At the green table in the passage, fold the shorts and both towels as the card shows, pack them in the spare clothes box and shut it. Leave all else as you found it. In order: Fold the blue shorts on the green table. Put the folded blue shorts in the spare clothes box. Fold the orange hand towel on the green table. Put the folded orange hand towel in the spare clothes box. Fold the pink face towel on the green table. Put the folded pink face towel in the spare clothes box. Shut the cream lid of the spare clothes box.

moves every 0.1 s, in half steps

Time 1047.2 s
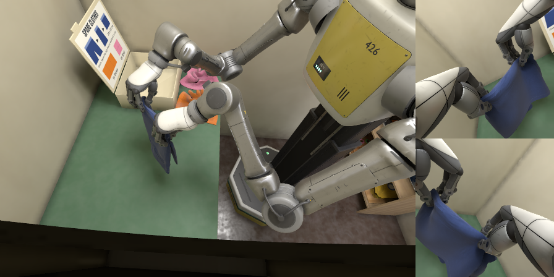C560 R449637359482597482430475434002t517539634i524559637m502557637r489552631e527651427 L471636329474597496595526518002t516462634i525445636m507444637r489448632e556641279

R500458500t504533485e496458501 L502460499t504466485e499460498
R500458500t504533485e496458501 L503460497t504466485e500460500
R502460499t504533485e498458501 L503462497t504466485e501460497
R502470499t504533485e504464501 L503474497t504466485e505464496
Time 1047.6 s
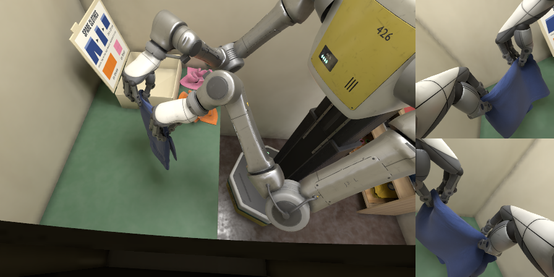C560 R449629359482597482429475434002t517539634i524559637m502557637r489552631e527642427 L471629329475597496595526518002t516462634i525445636m507444637r489448632e556633279

Rt504533485 L503488497t504466485
Rt504533485 Lt504466485
Rt504533485 Lt504466485
Rt504533485 Lt504466485
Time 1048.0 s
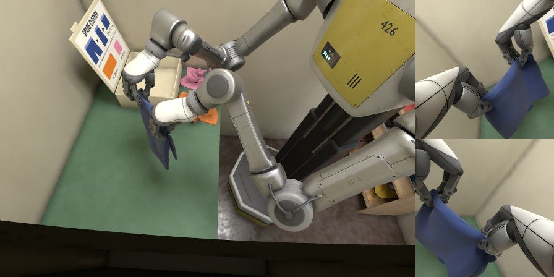C560 R449628359482597483429475434002t517539634i524559637m502557637r489552631e528640427 L471628329475597496595526518002t516462634i525445636m507444637r489448632e557631278

Rt504533485 Lt504466485
R503494501t504533485 Lt504466485
Rt504533485 Lt504466485
Rt504533485 Lt504466485
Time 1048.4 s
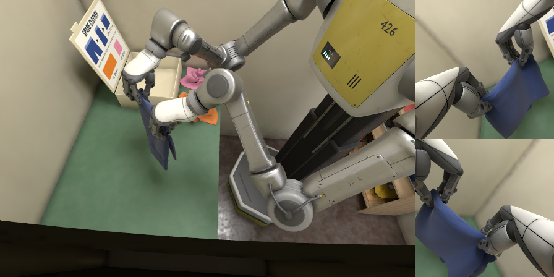C560 R449628359482597482429475434002t517539634i524559637m502557637r489552631e528640427 L471628329475597496595526518002t516462634i525445636m507444637r489448632e557631278

Rt504533485 Lt504466485
Rt504533485 Lt504466485
Rt504533485 Lt504466485
Rt504533485 Lt504466485
